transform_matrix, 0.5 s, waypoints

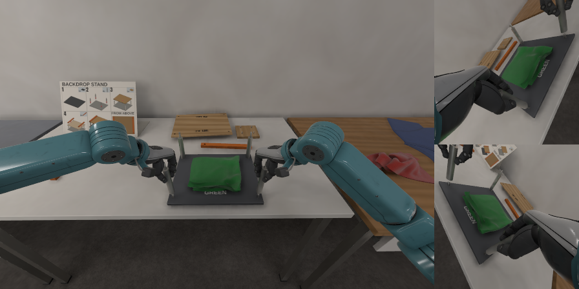R 552 -142 126, 2 5 -100, 90 43 4, 11, tips 15 32 124, 21 56 126, 4 60 126. L 551 155 125, 1 -2 -100, -91 41 -2, 12, tips 15 -32 124, 21 -59 126, 4 -58 125. Base. Head 0 36. Camera 185 0 507, 81 0 -58, 0 -100 0
right matrix: -0.427 0.904 0.023 0.552 0.904 0.426 0.045 -0.142 0.031 0.040 -0.999 0.126; gripper: 0.011; thumb: 0.015 0.032 0.124; index: 0.021 0.056 0.126; middle: 0.004 0.060 0.126
left matrix: -0.413 -0.911 0.015 0.551 -0.911 0.412 -0.016 0.155 0.008 -0.020 -1.000 0.125; gripper: 0.012; thumb: 0.015 -0.032 0.124; index: 0.021 -0.059 0.126; middle: 0.004 -0.058 0.125
base: 0.000 0.000 0.000
head: -0.001 0.620

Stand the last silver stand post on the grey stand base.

right matrix: -0.427 0.904 0.020 0.552 0.904 0.426 0.042 -0.142 0.029 0.036 -0.999 0.122; gripper: 0.000; thumb: 0.017 0.051 0.118; index: 0.020 0.043 0.121; middle: 0.005 0.053 0.122
left matrix: -0.413 -0.911 0.015 0.551 -0.911 0.413 -0.016 0.154 0.008 -0.021 -1.000 0.121; gripper: 0.000; thumb: 0.017 -0.050 0.117; index: 0.020 -0.047 0.121; middle: 0.004 -0.051 0.123
base: 0.001 0.000 0.000
